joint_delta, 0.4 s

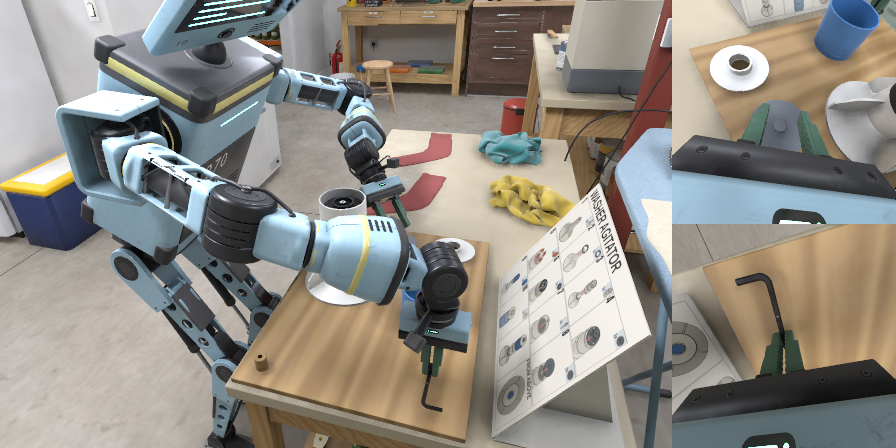R joints 112 29 -109 52 -80 72 114, 646 -305 801, -1 0 -100, -100 2 1, 6. L joints 91 49 -92 122 -153 44 52, 502 100 832, 57 -49 -66, -66 -75 0, 41. Torso joints 407. Camera 698 -890 1443, -29 81 -51, 95 31 -5

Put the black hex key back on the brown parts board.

R480491500482497484492494 L500500500500500499500500
